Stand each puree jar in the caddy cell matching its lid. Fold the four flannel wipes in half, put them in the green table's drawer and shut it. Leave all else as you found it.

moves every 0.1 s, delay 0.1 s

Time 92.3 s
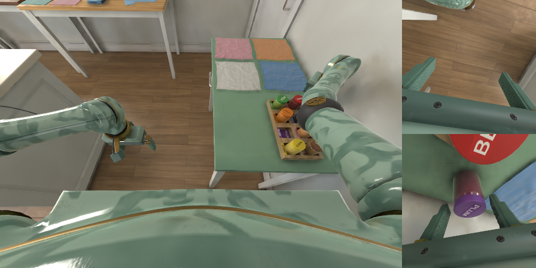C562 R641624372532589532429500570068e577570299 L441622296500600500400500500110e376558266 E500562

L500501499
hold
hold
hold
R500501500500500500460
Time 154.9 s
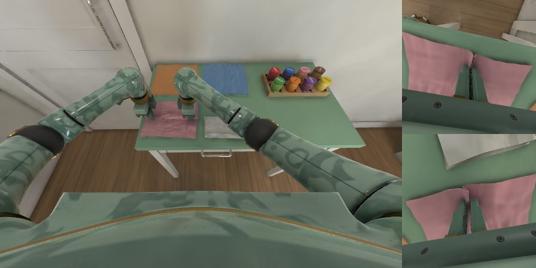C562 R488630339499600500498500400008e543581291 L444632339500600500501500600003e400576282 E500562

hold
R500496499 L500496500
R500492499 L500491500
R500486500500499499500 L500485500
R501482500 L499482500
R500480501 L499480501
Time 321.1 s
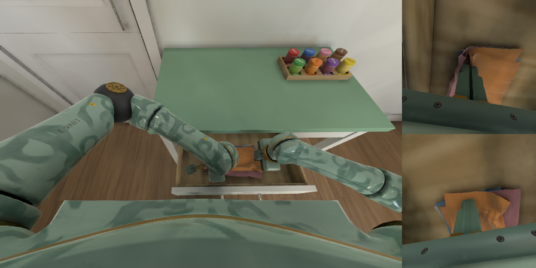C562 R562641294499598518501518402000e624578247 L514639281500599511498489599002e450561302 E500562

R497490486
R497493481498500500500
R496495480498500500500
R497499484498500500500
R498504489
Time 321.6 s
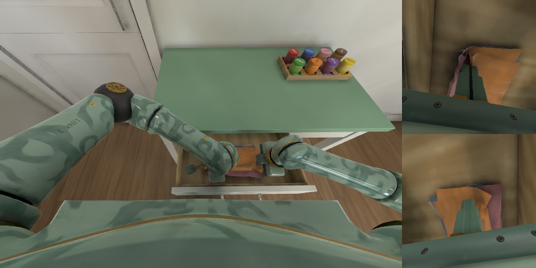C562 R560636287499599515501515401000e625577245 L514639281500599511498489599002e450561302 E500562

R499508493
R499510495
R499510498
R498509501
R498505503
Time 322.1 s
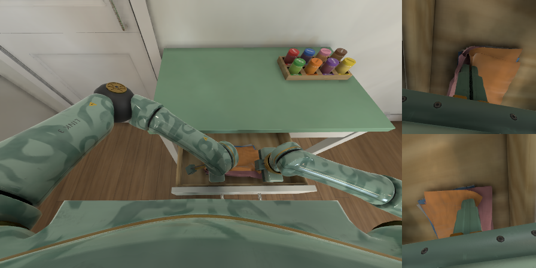C562 R560640283499599514501514401000e625578243 L514639281500599511498489599002e450561302 E500562

R498502504
R497500505
R497500505
R497500505
R497500505
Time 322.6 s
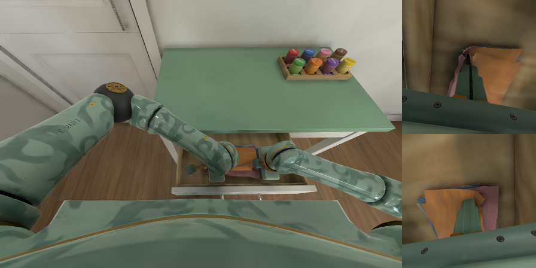C562 R559642285499599514501514401000e623580244 L514639281500599511498489599002e450561302 E500562

R498500504
R499500503
hold
hold
hold
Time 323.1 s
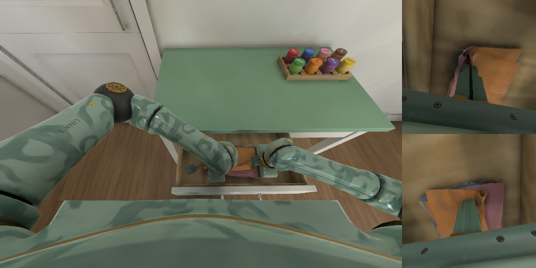C562 R558642287499599514501514401000e622581246 L514639281500599511498489599002e450561302 E500562

R499499501
R499499502
R499500504501500499500e496505500
R498500505
R498500506
R498499506501499500500
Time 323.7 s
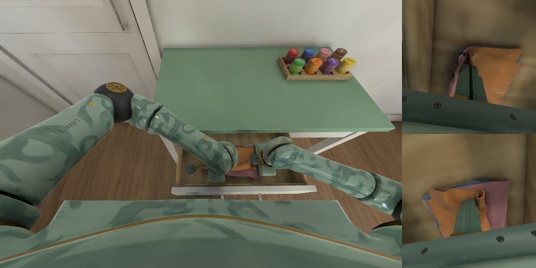C562 R557642289500599515501515401000e621582246 L514638281500599511498489599002e450561302 E500562

R498499506
R498499505501500500500
R498500504501500500500
R499500503501500500500
hold
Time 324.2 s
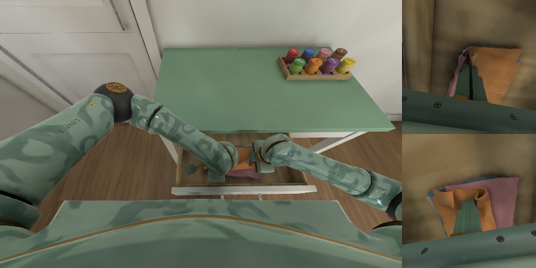C562 R556642292500599517502517401000e620583247 L514638281500599511498489599002e450561302 E500562

hold
hold
R500497500
R500495500
R499492500
R499490499501500500510
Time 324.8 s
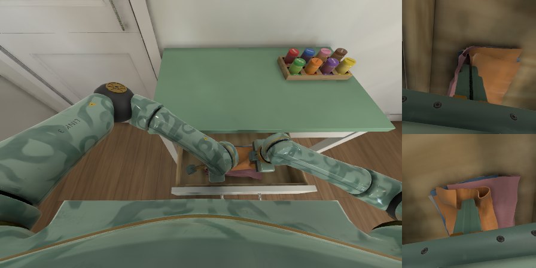C562 R556640292500599517502517401000e620583248 L514638281500599511498489599002e450561302 E500562

R500487499501500500509
R502484498500500500511
R502482497500500500500
R503481496500500499508
R502484496
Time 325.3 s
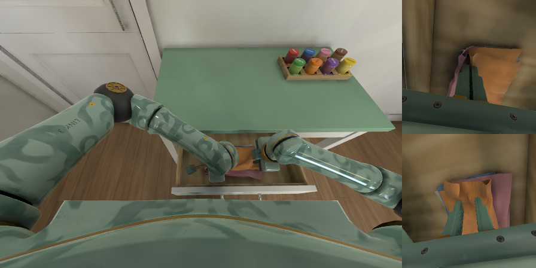C562 R557633291500598518502518402027e622580249 L514639281500599511498489599002e450561302 E500562

R501488497500500500500
R501494498
hold
hold
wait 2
R500502497498500500500
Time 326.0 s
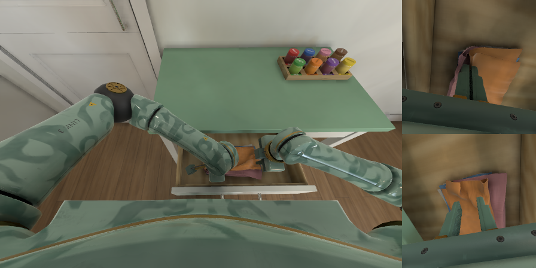C562 R557629290500598518502518402027e623578250 L514638281500599511498489599002e450561302 E500562

R500506493495500500500
R501510488492500500500
R502513486491500500500
R502514488492500500500
R501513491494501500500
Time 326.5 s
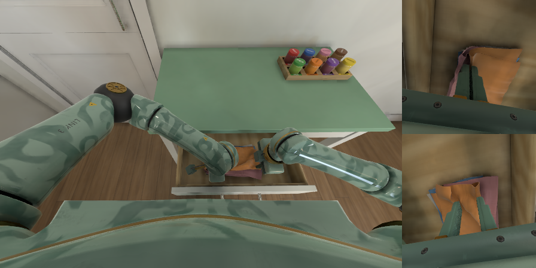C562 R558633286500600508502508400027e623578249 L514638281500599511498489599002e450561302 E500562

R500512495496501500500
R500511497498500500500
R500511499
R500510499499500500500
R500508499
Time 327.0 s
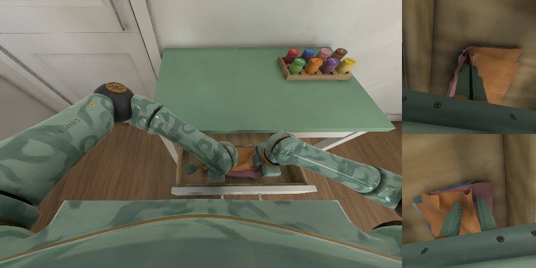C562 R558639284500600502502502400027e622580248 L514638281500599511498489599002e450561302 E500562

R500506499499500500500
hold
hold
hold
R500499501500500500493
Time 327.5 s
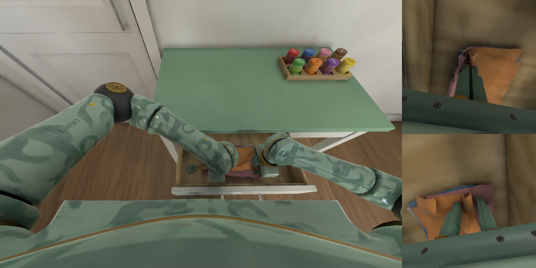C562 R558642284500600500502500400027e621581248 L514638281500599511498489599002e450561302 E500562

R500499503500500500486
R500500503
R499500503500500500493
R499500502500500500493
R500499502500500500495
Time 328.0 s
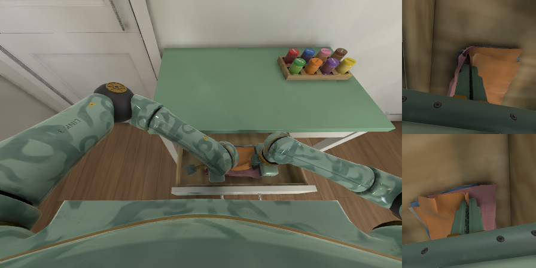C562 R558642285500600500502500400003e621581249 L514638281500599511498489599002e450561302 E500562

R500499502
R500500503
hold
hold
hold
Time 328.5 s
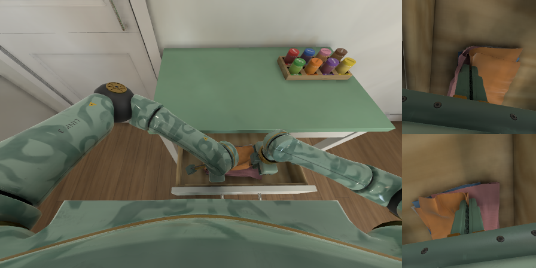C562 R558642286500600500502500400003e620582249 L514638281500599511498489599002e450561302 E500562

hold
hold
R500496501501500500500 L500498501
R500493502503500500500 L499495503501500500500
R500489504504500500500 L499492506502500500500
R500487504505500500500 L499491508502500500500
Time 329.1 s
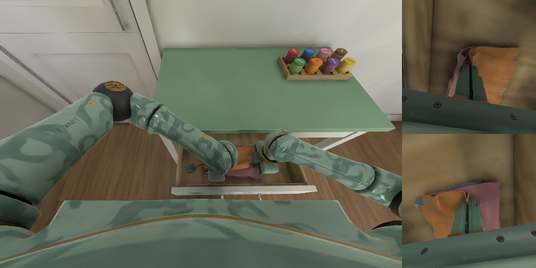C562 R558640287500600502502502400002e621581249 L514637282500599512498488599002e450560302 E500562

R500485505506500500500 L500490509502500500500
R500485506507500500500 L500490509503500500500
R500485507506500500500 L499490509503500500500
R500485508506500500500 L499489510503500500500
R499485509505500500500 L499488512503500500500
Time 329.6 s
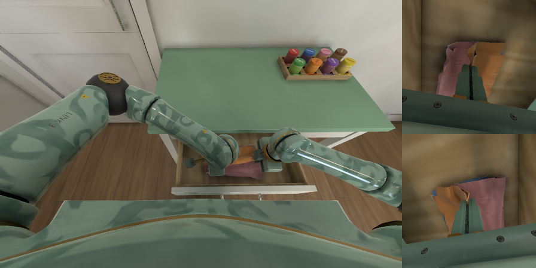C562 R558633290500599513502513401002e623579250 L514632287500599516498484599002e450556304 E500562

R499486510505500500500 L499488513503500500500
R499486510505500500500 L499488512503500500500
R500486511505500500500 L499487513504500500500
R499487511505500500500e499500502 L499487513504500500500
R499486511505500500500e499500502 L499487513504499500500
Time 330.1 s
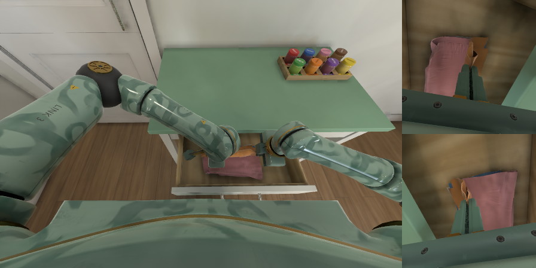C562 R558625295500598521502521402002e623577252 L513626293500597522498478597002e448551305 E500562

R499485510505500500500 L499486512503499500500
R500484511504500500500 L499485512503500501500
R500484511504500500500 L500484512504500501500
R499483511504500500500 L500483511504500500500e498491502
R499482510504500500500 L500483511504500500500
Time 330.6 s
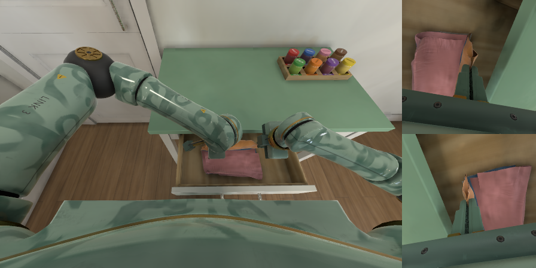C562 R558618301500596529502529404002e623576254 L513619300499596529498471596002e448545306 E500562

R499482510504500500500 L499484510504500500500
R500486508503500500500 L499486509504500500500
R500490505503500500500 L500490506
R500494503 L500495503
L500498501501500500500
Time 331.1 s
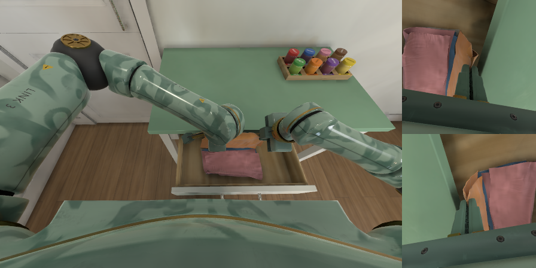C562 R557611305500594534502534406002e623574258 L513612305499594533498467594002e446540307 E500562

hold
hold
hold
hold
hold
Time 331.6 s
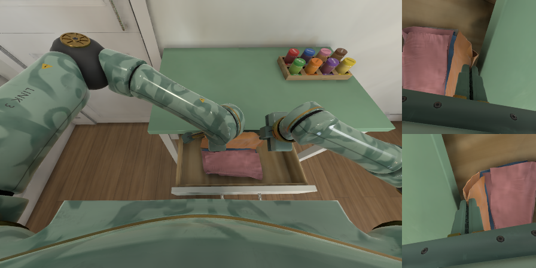C562 R557610305500594535502535406002e623574258 L513612305499594534498466594002e447539307 E500562

hold
hold
hold
hold
hold
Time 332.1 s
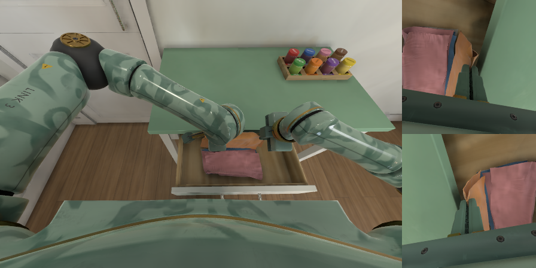C562 R557610305500594534502534406002e623574258 L513612305499594534498466594002e447540307 E500562

hold
hold
hold
hold
hold
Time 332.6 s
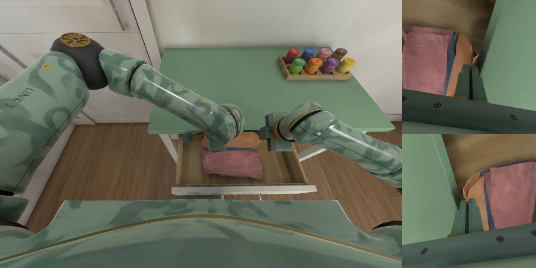C562 R557610305500594534502534406002e623574258 L513612305499594534498466594002e447540307 E500562

hold
hold
hold
R500502501501500500500 L500502501501500500500
R499505503502500500500 L499506503502500500500
R499508505504499500500 L499510505504500500500
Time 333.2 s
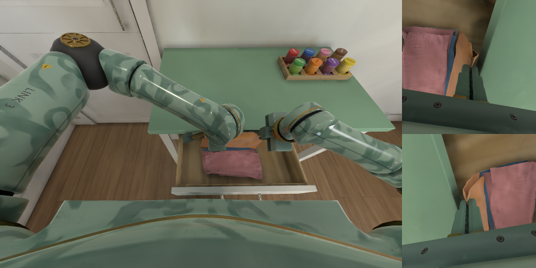C562 R557611305500594535502535406002e623574258 L513612305499594534498466594002e447540307 E500562

R500510506505499500500 L499512506505500500500
R500511505506500500500 L500513505506501500500
R500511503505500500500 L500513503506501500500
R499509496 L500511496503500500500
R500507489499500501500 L500508488499500500500
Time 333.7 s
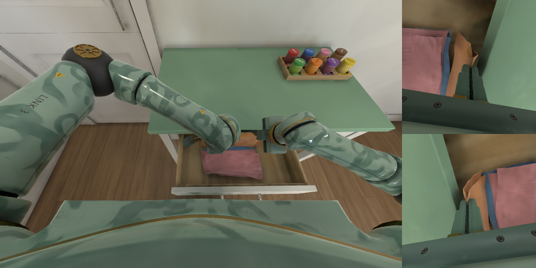C562 R557616308499591542502542409002e622577254 L513618307500591542499458591002e448544306 E500562

R500506483497500500500 L501506484497500500500
R501506482496500500500 L501505482496500500500
R500507482496500500500 L500506482496500500500
R500507482495500500500 L500507482495500500500
R500509483494500500500 L500509484494500500500
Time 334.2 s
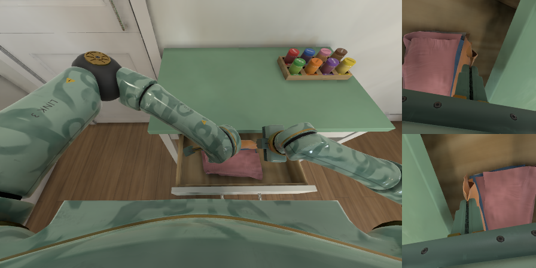C562 R557620301499592538502538408002e624577250 L513622300500592538498462592002e450547306 E500562

R501511485494500500500 L500510485494500500500
R501512485494500500500 L500510485494500500500
R500512485494500500500 L500510485494500500500
R500512485493500500500 L500510485494500500500
R500512486494500500500 L500511487494500500500
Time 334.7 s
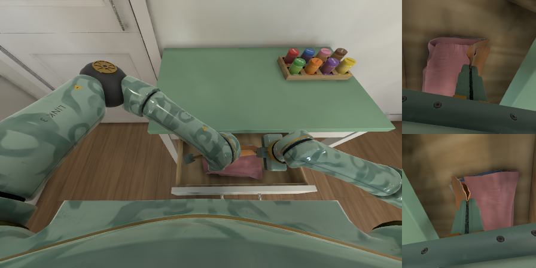C562 R558626293499596528502528404002e624577248 L513627292500596528499472596002e450551305 E500562

R500512488494500500500 L500512488494500500500
R500513489495500499500 L500512489494500500500
R499513490495500499500 L500512489495500500500
R500513490495500500500 L500513490495500500500
R500512490495500500500 L500513490495500499500
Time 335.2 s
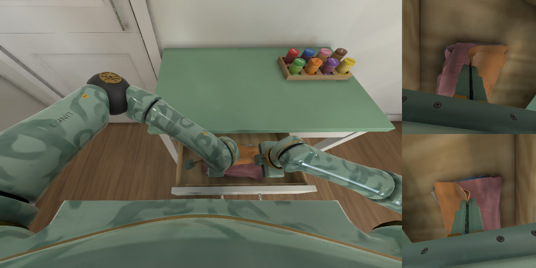C562 R558632287500598518503518402002e624578246 L513634286499598518499482598002e450556303 E500562

R500512490495500500500 L500512490495500499500
R500510491496500500500 L499510492496500500500
R500507493497500500500 L500508494497500500500
R500503497498500500500 L500504497498500500500
R500501499
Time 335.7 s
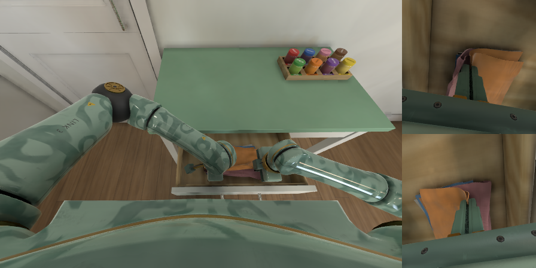C562 R558638282500599511502511401002e623580245 L513639282500599511498489599002e449561302 E500562

hold
hold
R500500498500500500512 L500500498501500500512
R499500497500501500516 L500500496500499500516
R499500496498501500500 L500500493498499500500
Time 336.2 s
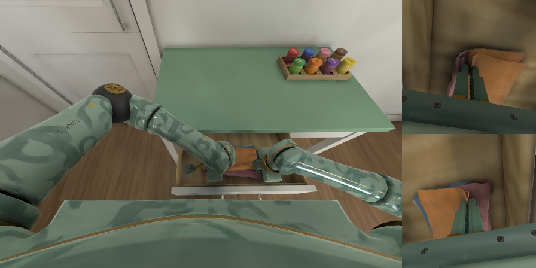C562 R558638282500599510502510401005e623580245 L513640281500599510498490599014e449562302 E500562

R500499495495500500500 L500499491495500500500
R501497495494500500500e499501502 L500497490494500500500
R500495495495500500500 L501495489495500500500
R500493495496500500500 L501493490496500500500
R500490496497500500506 L500490492497500500506
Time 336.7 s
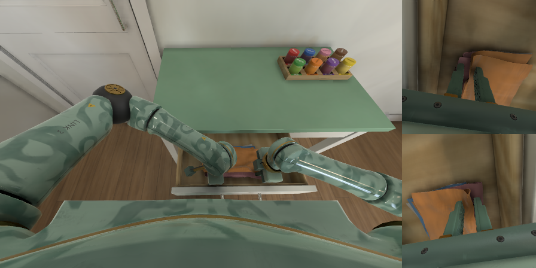C562 R558638279500600503502503400018e623580245 L513639277500600503498497600018e449562301 E500562

R500484500 L500483500498500500500
R500477505499500500504 L500477508499500500508
R500474513 L499474516
R499474519 L499474522
R498475526 L499474527e489483505
